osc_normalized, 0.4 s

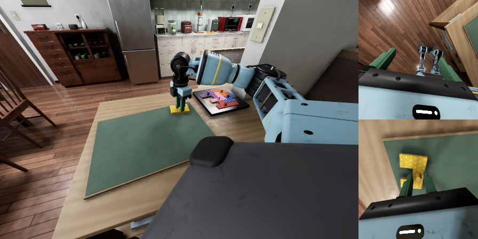R 473 -472 39, 0 1 -100, -91 42 1, 28. L 361 246 287, 0 0 -100, 0 -100 0, 110. Base. Head -55 42. Camera 198 -69 394, 43 -61 -67, -82 -57 0

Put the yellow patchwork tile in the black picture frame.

[-0.002, 0.001, -0.008, 0.000, 0.000, 0.000, 1.00, 0.000, 0.000, 0.000, 0.000, 0.000, 0.000, -1.00, 0.000, 0.000, 0.000, 0.000, 0.000]
